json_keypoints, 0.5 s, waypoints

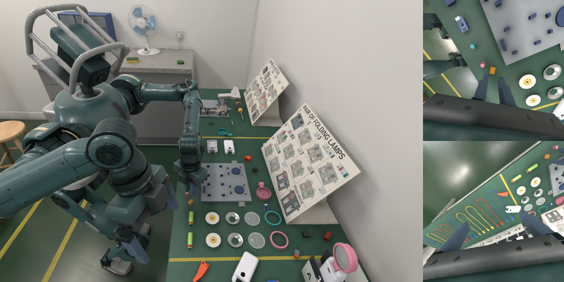R 467 -390 287, 25 -2 -97, 9 100 0, 110. L 441 -110 69, 0 0 -100, 93 -37 0, 22. Base. Camera 609 -605 695, -16 78 -61, 97 23 4
{"right": {"points": [437.3, -387.3, 403.3, 461.1, -454.7, 287.0, 473.3, -325.2, 287.2]}, "left": {"points": [440.9, -109.7, 189.1, 460.9, -117.7, 69.2, 421.6, -101.8, 69.0]}, "base": [0.0, 0.0, 0.000]}

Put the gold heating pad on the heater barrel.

{"left": {"points": [438.0, -110.7, 131.4, 458.4, -117.6, 11.5, 418.3, -103.8, 11.4]}, "base": [0.0, 0.3, 0.000]}
